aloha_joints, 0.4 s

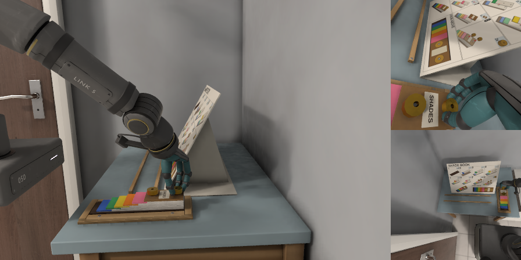R joints 54 55 49 103 -6 24 -72, 507 -12 834, 0 0 -100, 60 80 0, 18, tips 11 22 104, 21 52 105, 6 54 105. Torso joints 559. Base. Camera 533 -649 1101, 3 98 -20, 100 -4 -3
[0.949, 0.967, 0.854, 1.795, -0.112, 0.425, -1.255, 0.22, 0.011, 0.022, 0.104, 0.021, 0.052, 0.105, 0.006, 0.054, 0.105, 0.559, 0.000, 0.000, 0.000]

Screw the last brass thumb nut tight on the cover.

[0.341, 0.595, 0.294, 2.096, 0.495, -0.198, -0.628, 0.04, 0.014, 0.037, 0.100, 0.019, 0.046, 0.103, 0.005, 0.048, 0.103, 0.559, 0.000, 0.000, 0.000]
